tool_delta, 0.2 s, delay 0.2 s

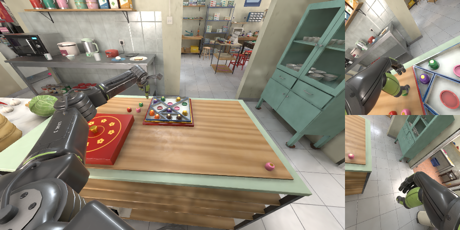R 519 246 -50, 0 100 0, 67 0 74, 15, tips 15 32 125, 21 62 125, 4 62 125, -12 62 122, -27 64 109. L -166 381 699, -3 99 13, 12 13 -98, 38, tips 15 -20 125, 24 -73 126, 6 -73 125, -10 -40 66, -21 -39 59. Base. Head 27 39. Camera 475, 0 62 78, 100 0 0

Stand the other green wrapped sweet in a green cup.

R500500500500500500499i500501500m500499500 L448513533487500505501t500501500i500500500m500500500r500500500l500499500 E500500
